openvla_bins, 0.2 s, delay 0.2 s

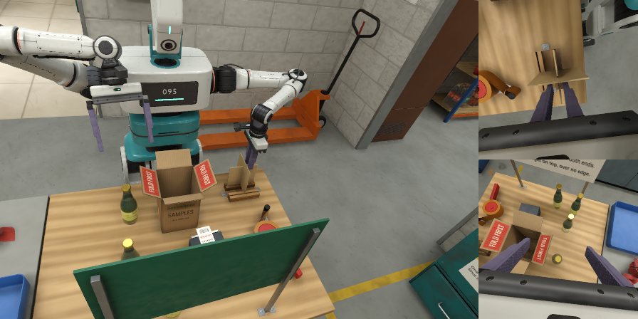R -329 -49 851, 8 96 29, -88 20 -43, 128. L 42 19 1241, -16 72 67, -32 -68 66, 23. Base. Camera 1793, 17 -72 -67

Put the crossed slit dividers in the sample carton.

128 128 128 128 128 128 255 125 132 131 128 128 128 45 128 128 128
